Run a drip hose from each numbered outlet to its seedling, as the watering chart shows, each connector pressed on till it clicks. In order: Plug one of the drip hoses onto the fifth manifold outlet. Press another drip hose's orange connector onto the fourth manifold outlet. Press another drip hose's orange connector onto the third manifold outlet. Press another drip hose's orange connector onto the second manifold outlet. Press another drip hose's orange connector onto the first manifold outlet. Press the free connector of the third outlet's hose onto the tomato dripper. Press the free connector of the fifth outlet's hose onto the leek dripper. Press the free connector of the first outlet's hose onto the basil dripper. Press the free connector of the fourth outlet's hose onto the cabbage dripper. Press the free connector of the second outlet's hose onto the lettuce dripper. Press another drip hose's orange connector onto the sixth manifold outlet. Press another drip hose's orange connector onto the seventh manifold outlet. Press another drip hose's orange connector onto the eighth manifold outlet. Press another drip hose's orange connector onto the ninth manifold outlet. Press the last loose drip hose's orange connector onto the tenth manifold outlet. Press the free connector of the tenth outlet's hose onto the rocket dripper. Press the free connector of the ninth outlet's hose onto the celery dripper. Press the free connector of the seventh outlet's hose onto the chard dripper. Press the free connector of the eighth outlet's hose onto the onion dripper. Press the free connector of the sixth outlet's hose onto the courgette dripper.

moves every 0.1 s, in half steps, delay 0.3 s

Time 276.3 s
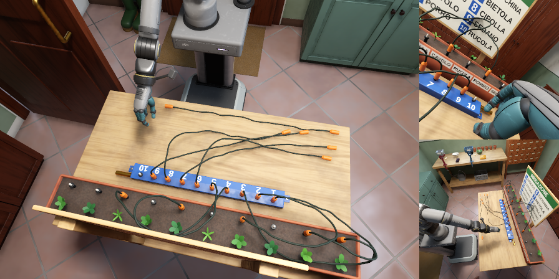C565 R445684353505597478457482412012t513522605i513557605m505537562e470596447

R527530566522490536500
R528536573525490540500
R528542577524490541500
R526550576524490541500
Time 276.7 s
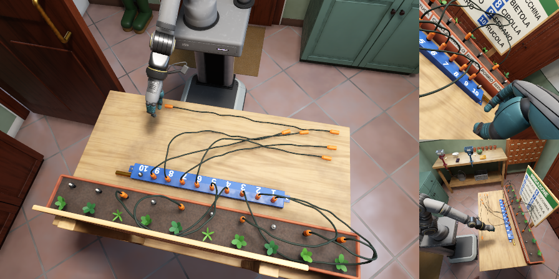C565 R449688363487599490466486407012t513522605i513557605m505537562e487594447

R523560573522490540500
R520570562521490538500
R512580547520490535500
R507574530518492527500
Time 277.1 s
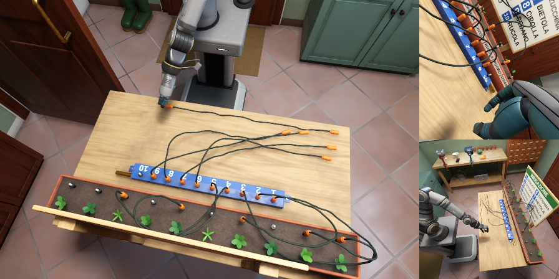C565 R453695377465594502474492404012t513522605i513557605m505537562e508599448

R501550516
hold
R499508502
R498502499500500500500
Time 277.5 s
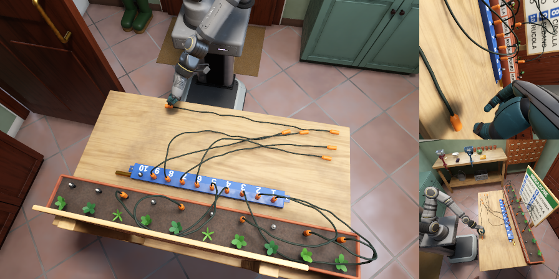C565 R456707386446583509481498402012t513522605i513557605m505537562e528615446

hold
hold
R496518500500502500500
R494536499500504500500
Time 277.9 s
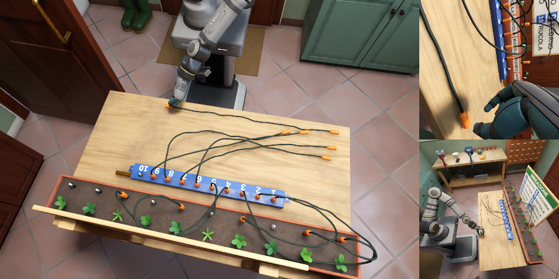C565 R456710387444582511481500402012t513522605i513557605m505537562e530618445

R489546499
R487546500
R488540501
R492534503
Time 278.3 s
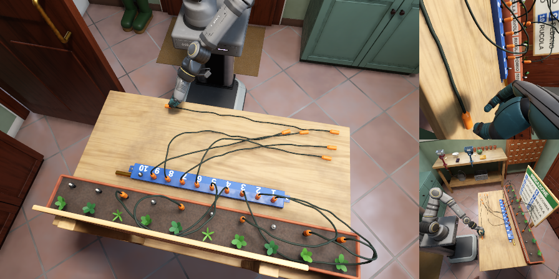C565 R456711387443582511481500402012t513522605i513557605m505537562e531621443

R496522500
hold
hold
hold
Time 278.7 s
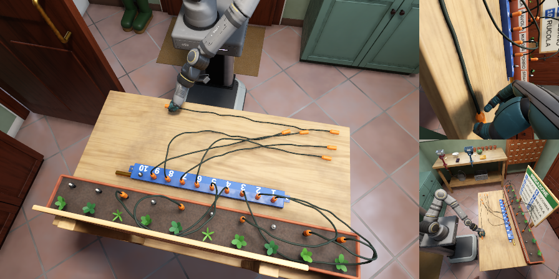C565 R454720387443582512480500402012t513522605i513557605m505537562e532627439

R496500500i500499500
R493496501
Rt502500500
hold
R498502499
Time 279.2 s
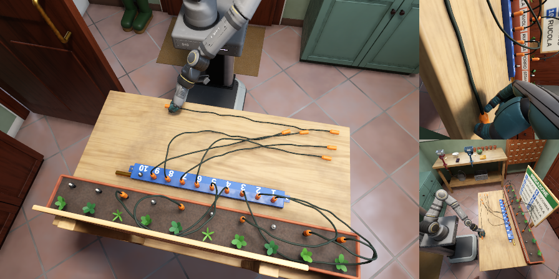C565 R454721387443582511480500402012t512522605i512557605m505537562e532628438

R500504500t499500500
hold
hold
Rt501500500
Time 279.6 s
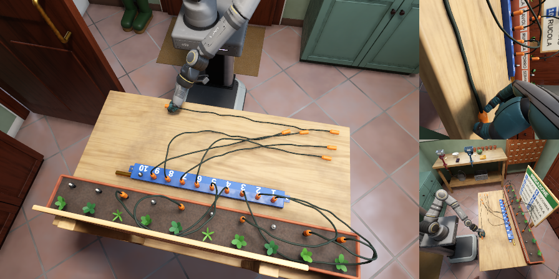C565 R453721387444582512480500402012t513522605i513556605m505537562e532628438

hold
hold
Rt501505500i501495500
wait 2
Rt501505500i501494500
R497504501i501494500
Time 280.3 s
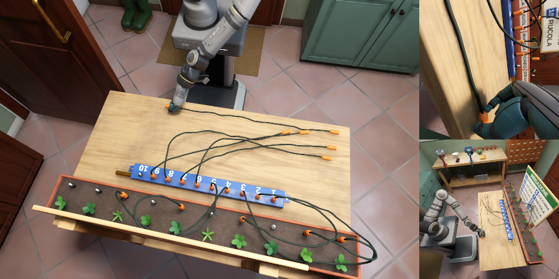C565 R453721387443582511480500402010t512523605i513556606m505537562e532628438

Rt501505500i501493500
Rt500503500i501491499
Rt501507498i502489497m500500499
Rt502515494i504481492m500500497
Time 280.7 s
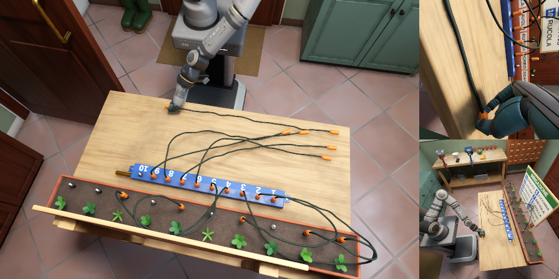C565 R453721387443582511480499402004t513528605i513553606m505537562e532628438

Rt503521490i505475488
Rt502520491i504476489m500500497
Rt502519492i503475489m500500497
hold
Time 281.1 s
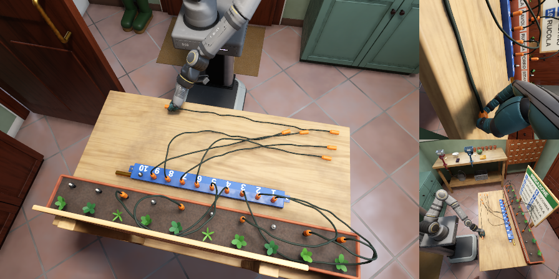C565 R453720387443582511480499402001t513531604i514552606m505537561e532628438

Rm500500497
R487496507e496498498
R469480513
R434470523m500500498
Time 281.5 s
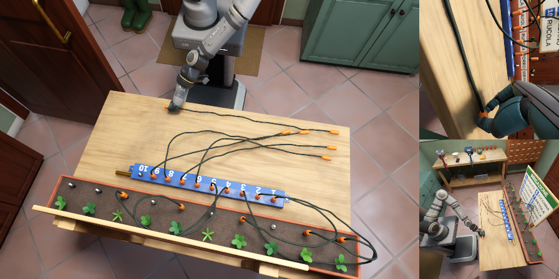C565 R453720387443582511480499402001t512531604i514551606m505537557e532628438

R404470529t503514495i501482493m500500498
R380478533t503508498i500487496m500500498
R370486535t504510497i501486495m500501498
R366488534t503510497i502488496
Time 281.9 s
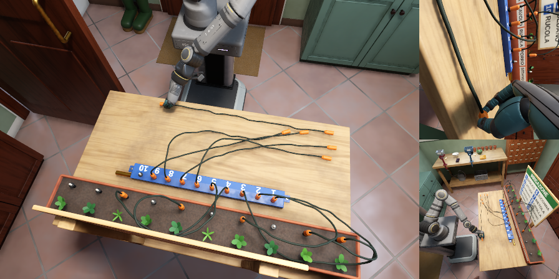C565 R447717389444582511480500402000t512531604i515551606m505537555e529626437

R364490534t502512496i502487496e394504439
R367486526497502496500t501511496i502489496e383498451
R373480516494504490500t501512496i502488496e374484469
R396470496489508481500t501511497e377460495
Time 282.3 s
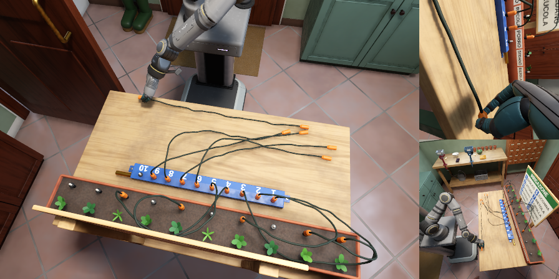C565 R425715395444582512480500402003t514529605i513550606m505538553e514623426

R432460474483510471500e394440522
R469452455480512465500
R496448442477514461500t501512496
R510448437477514461500t501511496
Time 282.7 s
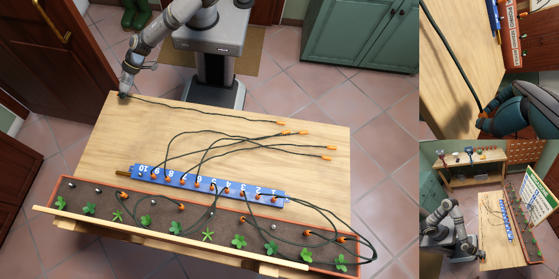C565 R405711397450586510477498403003t514529605i513550606m505538553e493620420

R515450436477514461500t501513495i502486495
R517452437477514461500t501515494i503484494
R517456437478514460500t501517494i503482493e473484522
R519460436478512460500t502519493i504480492
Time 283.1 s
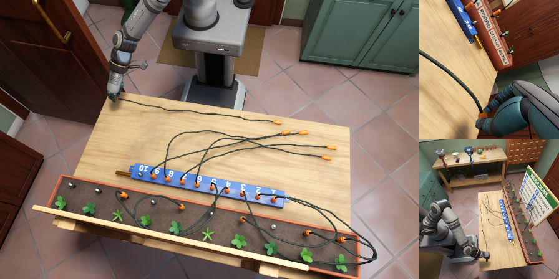C565 R404703387471596501468492406003t513529605i513550606m505538553e480609427

R520466434476512459500t502521492i504478491
R523470433475514460500t503522491i505477490
R524476431476514459500
R527482430478514460500
